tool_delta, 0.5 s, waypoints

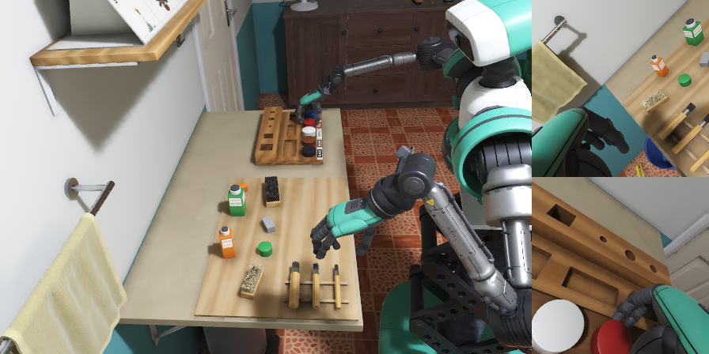R 110 815 1516, 0 100 1, -94 0 35, 45, tips 15 16 125, 24 76 125, 6 76 125, -10 43 56, -22 42 51. L 109 594 587, 0 100 1, 96 0 -28, 41, tips 16 -22 124, 21 -67 125, 4 -90 125, -12 -91 122, -27 -92 108. Base. Camera 857, -5 58 81, 100 8 0

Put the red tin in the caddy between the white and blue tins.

R500500502500500500502t500498500i500501500m500502500r500500500l500500500 L500499501501499501499t500500500i500500500m500500500r500500500l500499499 B500500500
